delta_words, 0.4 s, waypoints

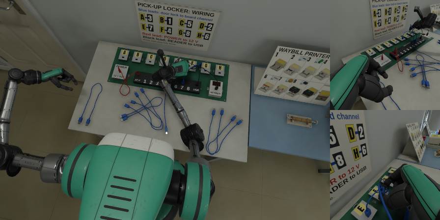R 99 918 589, 13 75 65, 98 -21 4, 2, tips 15 35 124, 17 60 126, 7 45 62, -10 43 56, -22 42 51. L -456 846 412, 53 80 -29, -53 5 -84, 9, tips 15 -29 124, 15 -64 126, 7 -43 74, -10 -40 66, -21 -39 59. Base. Camera 1061, 0 95 32, 100 0 0

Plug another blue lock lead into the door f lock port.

R right 52 down 39 away 24 tipaway 5 cw 16 tipleft 10 close 2t503525489i504472487m500500500r500500500l500500500 L right 1 open 1t500500500i501499500m500500500r500500500l501500500 B500500500
